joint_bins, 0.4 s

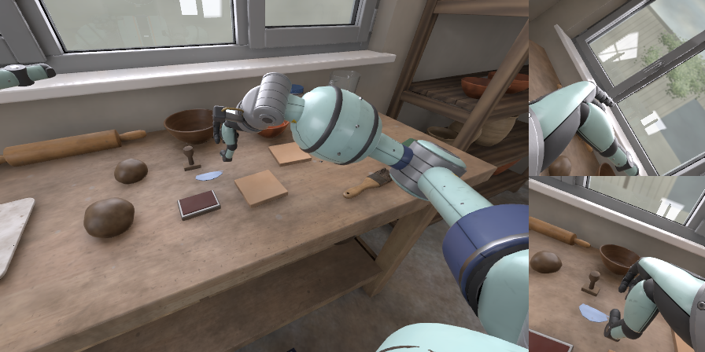R joints 70 43 -56 118 -134 79 -112, 584 -118 84, 20 28 -94, 98 0 21, 19, tips 17 23 106, 17 71 107, 6 43 74, -10 40 66. L joints 66 42 -45 146 3 -96 150, 505 137 303, 79 -61 9, -61 -79 -4, 72, tips 15 12 123, 15 -106 124, 6 -43 74, -10 -41 66. Torso joints 245. Camera 126 -34 363, 72 -32 -62, -40 -92 1

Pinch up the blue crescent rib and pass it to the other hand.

132 120 120 117 133 131 113 51 128 128 128 128 128 128 128 128 128 128 128 128 128 128 128 128 128 128 128 190 128 128 128 128 128 128 128 128 128 128 128 128 128
